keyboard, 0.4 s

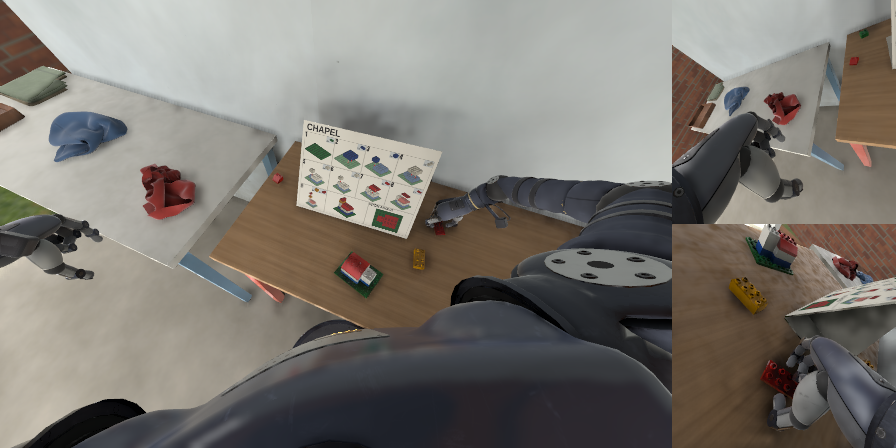R 369 704 393, 0 100 0, -100 0 -4, 27, tips 17 18 107, 16 76 107, 6 44 75, -10 40 66, -22 39 60. L -455 387 157, -1 100 0, 29 0 -96, 40, tips 15 -9 124, 15 -84 126, 6 -43 74, -10 -40 66, -21 -39 59. Base. Head -17 60. Camera 706, 0 87 50, 100 0 0

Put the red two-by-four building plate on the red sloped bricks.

R> f9
